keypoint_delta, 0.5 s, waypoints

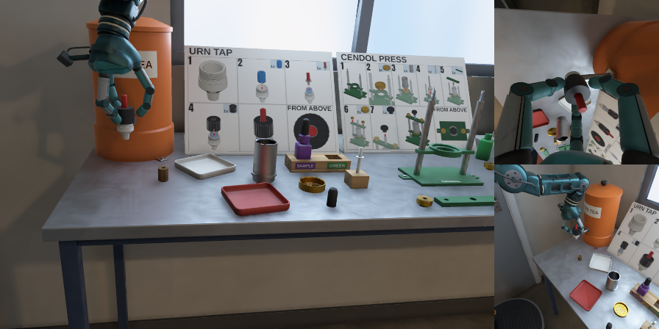R -247 192 829, 7 97 21, 33 -23 92, 44, tips 0 -30 151, 27 15 152, -26 15 152. Base. Camera 334, 2 34 94, 100 -5 0

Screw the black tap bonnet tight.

R529500509514501499369499471t500497501i501501500m497502501 B500500501
